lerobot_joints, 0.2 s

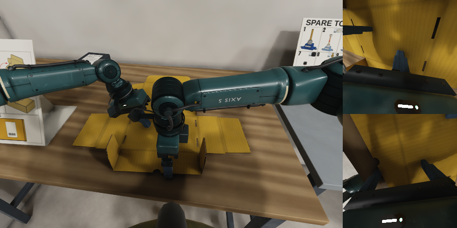R joints 92 15 -97 106 -95 84 5, 386 3 18, 9 -1 -100, 99 -7 9, 109. L joints 90 35 -99 87 110 -63 29, 508 84 16, -3 -43 -90, 27 87 -42, 0. Torso joints 258. Base. Head 0 42. Camera 111 0 413, 75 0 -67, 0 -100 0
{"right_j1.pos": 91.6, "right_j2.pos": 15.3, "right_j3.pos": -97.0, "right_j4.pos": 106.2, "right_j5.pos": -95.2, "right_j6.pos": 84.2, "right_j7.pos": 5.3, "right_grip.pos": 99, "left_j1.pos": 90.2, "left_j2.pos": 35.2, "left_j3.pos": -99.4, "left_j4.pos": 86.5, "left_j5.pos": 109.9, "left_j6.pos": -62.9, "left_j7.pos": 29.4, "left_grip.pos": 0, "t1.pos": 258.1, "forward.pos": 0.0, "left.pos": 0.0, "turn_left.pos": 0.0, "pan.pos": 0.0, "tilt.pos": 42.0}

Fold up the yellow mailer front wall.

{"right_j1.pos": 92.5, "right_j2.pos": 15.4, "right_j3.pos": -96.7, "right_j4.pos": 105.8, "right_j5.pos": -95.6, "right_j6.pos": 84.5, "right_j7.pos": 4.9, "right_grip.pos": 98, "left_j1.pos": 89.2, "left_j2.pos": 34.7, "left_j3.pos": -100.1, "left_j4.pos": 86.1, "left_j5.pos": 109.4, "left_j6.pos": -62.4, "left_j7.pos": 29.2, "left_grip.pos": 0, "t1.pos": 257.3, "forward.pos": 0.1, "left.pos": 0.0, "turn_left.pos": 0.0, "pan.pos": 0.0, "tilt.pos": 42.0}
